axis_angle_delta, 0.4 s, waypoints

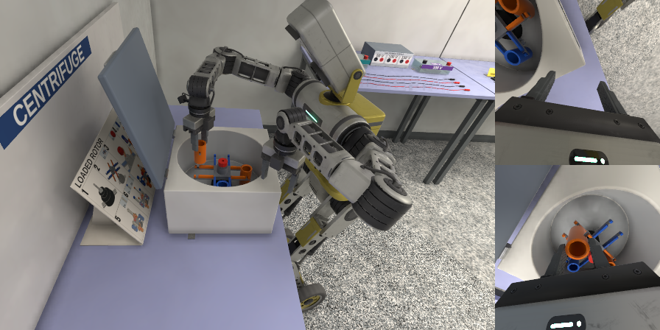R 462 -96 982, -1 -1 -100, -75 -66 1, 42. L 289 160 1002, 0 0 -100, -57 82 0, 80. Base. Camera 644 703 1585, -32 -70 -64, -94 34 10

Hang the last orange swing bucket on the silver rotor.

right position: 1.2 1.3 -1.9; rotation: 0.18 -0.25 -0.95 2.4; gripper: 3.3
left position: 0.0 0.0 0.0
base: 0.0 0.0 0.0
